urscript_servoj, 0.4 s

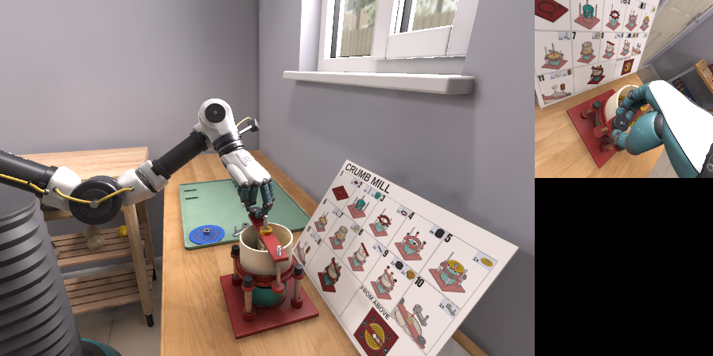R joints 54 20 69 -21 -104 57, 569 -491 190, 0 0 -100, 18 -98 0, 21, tips 15 29 124, 24 65 125, 6 65 125, -10 41 57, -21 41 52. Torso joints 308. Base. Camera 229 -965 490, 58 73 -36, 79 -62 1
servoj([0.9507, 0.3510, 1.2130, -0.3723, -1.8179, 0.9962])
rq_move(199)
set_thumb([0.015, 0.029, 0.124])
set_index([0.024, 0.065, 0.125])
set_middle([0.006, 0.065, 0.125])
set_ring([-0.010, 0.041, 0.057])
set_little([-0.021, 0.041, 0.052])
set_torso([0.308])
set_base([0.000, 0.000, 0.0000])

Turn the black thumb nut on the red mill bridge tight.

servoj([1.1463, 0.2903, 0.8277, -0.5452, -1.9242, 1.4479])
rq_move(243)
set_thumb([0.018, 0.054, 0.115])
set_index([0.022, 0.051, 0.121])
set_middle([0.005, 0.052, 0.120])
set_ring([-0.010, 0.044, 0.056])
set_little([-0.021, 0.041, 0.051])
set_base([0.000, 0.000, 0.0004])
